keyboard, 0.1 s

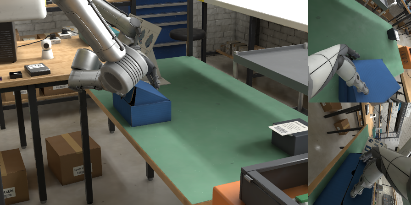R -152 592 1732, 67 71 23, -35 2 94, 104, tips 9 -10 133, 24 112 135, 7 113 135, -10 114 131. L -47 582 1854, -9 35 -93, -78 -61 -15, 104, tips 9 10 133, 24 -111 135, 6 -113 135, -11 -115 131. Base. Camera 1477, -1 35 94, 100 2 0

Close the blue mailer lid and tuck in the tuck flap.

L> d1 f1 w1
